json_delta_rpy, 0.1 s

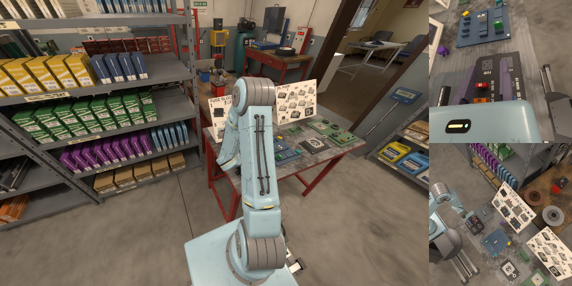R 383 -232 1001, 3 -92 -40, -100 -4 0, 40. Base. Camera 16 153 1582, 67 -27 -69, -38 -93 0

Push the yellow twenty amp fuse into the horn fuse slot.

{"arm": {"position": {"x": 9.1, "y": -22.3, "z": 4.2}, "rotation": {"roll": 3.3, "pitch": 0.2, "yaw": 1.1}, "grip": 0.51}}
